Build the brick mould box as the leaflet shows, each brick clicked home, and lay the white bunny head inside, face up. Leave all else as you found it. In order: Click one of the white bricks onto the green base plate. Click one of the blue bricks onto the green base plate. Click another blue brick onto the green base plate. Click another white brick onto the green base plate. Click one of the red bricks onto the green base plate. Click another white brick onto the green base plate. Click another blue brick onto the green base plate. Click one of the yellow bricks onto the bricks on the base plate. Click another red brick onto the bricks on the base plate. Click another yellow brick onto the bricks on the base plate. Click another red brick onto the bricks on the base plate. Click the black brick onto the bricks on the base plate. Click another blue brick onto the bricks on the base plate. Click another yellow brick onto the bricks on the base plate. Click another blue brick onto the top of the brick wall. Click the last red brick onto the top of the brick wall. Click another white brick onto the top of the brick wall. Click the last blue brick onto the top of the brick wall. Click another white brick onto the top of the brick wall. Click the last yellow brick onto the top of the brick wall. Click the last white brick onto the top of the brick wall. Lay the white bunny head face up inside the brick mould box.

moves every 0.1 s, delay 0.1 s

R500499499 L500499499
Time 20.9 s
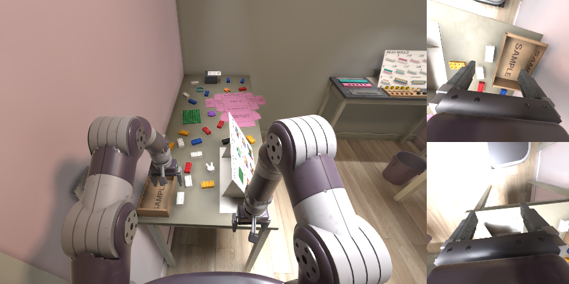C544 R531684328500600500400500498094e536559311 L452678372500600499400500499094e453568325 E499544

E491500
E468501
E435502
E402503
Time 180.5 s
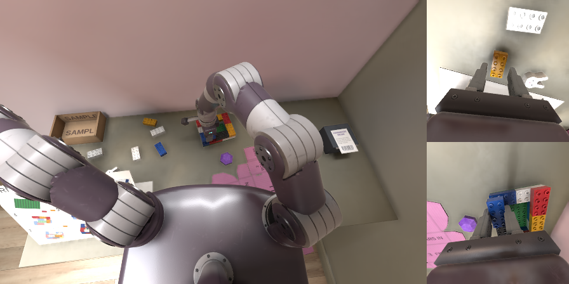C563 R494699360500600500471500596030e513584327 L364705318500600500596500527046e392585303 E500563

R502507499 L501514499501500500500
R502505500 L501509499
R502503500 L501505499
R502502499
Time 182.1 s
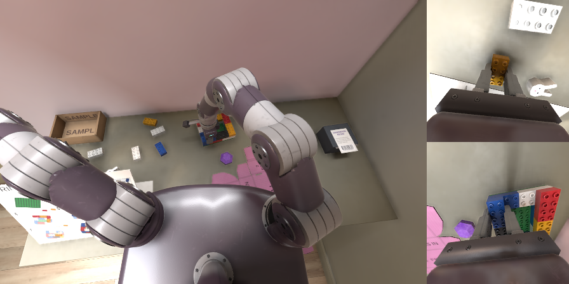C563 R494705360499600500471500596030e513588329 L364712319500600500596500527030e391591304 E500563

hold
hold
hold
hold
hold
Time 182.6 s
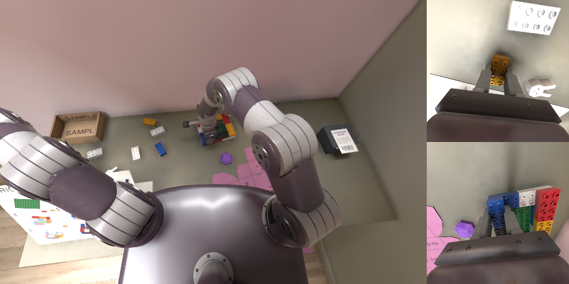C563 R494705360500600500471500596030e513588328 L364712318500600500596500527030e390591303 E500563

hold
L501498499
hold
L501499499
hold
hold
R501500499500500500516
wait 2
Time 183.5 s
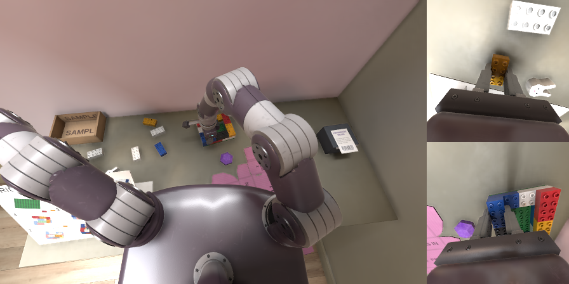C563 R494705360499600500471500596030e513588328 L364712318500600500596500527030e391591303 E500563

hold
hold
hold
hold
R501495499 L501492499
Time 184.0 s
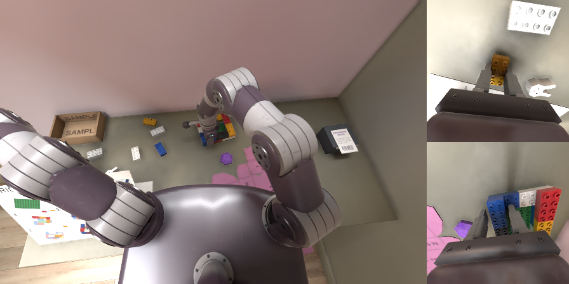C563 R494705360500600500471500596046e513588328 L364712318500600500596500527030e391591303 E500563

R501490499 L501482499
R504485499500499500500 L503472500500502500500
R508483498500498500500 L507464501500504500500
R518486498500494500500 L513466503500508500500
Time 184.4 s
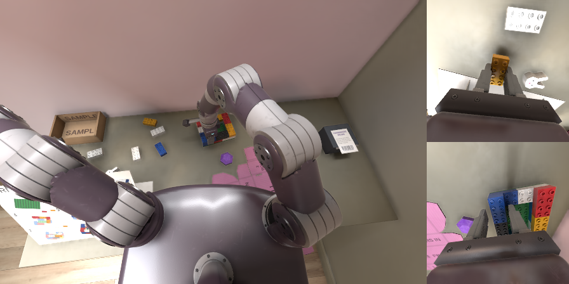C563 R495700360500600500470500595046e514585327 L365703319500600500597500525030e392585302 E500563

R532493497500489500500 L520476506500513500500
R545497495500485500500 L524487509499517500500
R552499493500483500500 L526495510499518499500
R554500490500482499500 L527499510500519499500
